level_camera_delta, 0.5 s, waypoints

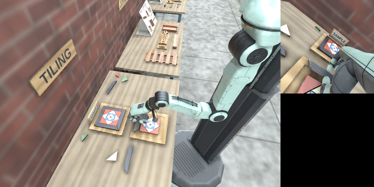R -14 856 549, 0 100 0, -97 0 24, 9, tips 22 36 129, 24 73 131, 8 54 76, -14 51 67. Base. Camera 894, 0 74 68, 100 0 0

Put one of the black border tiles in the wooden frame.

R503511500500500499491t501512494i502489495m500500500r500500500 B500500500
